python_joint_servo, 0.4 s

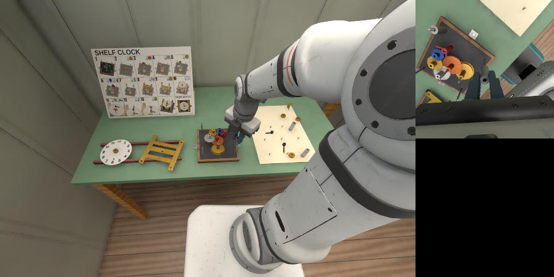R joints -7 -3 135 0 48 52, 375 40 129, 0 0 -100, -70 -71 0, 15. Torso joints 410. Camera -2 150 625, 60 0 -80, 0 -100 0
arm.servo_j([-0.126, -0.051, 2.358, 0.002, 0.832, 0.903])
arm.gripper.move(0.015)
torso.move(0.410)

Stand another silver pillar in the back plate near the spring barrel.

arm.servo_j([-0.133, -0.016, 2.384, -0.010, 0.772, 0.918])
arm.gripper.move(0.000)
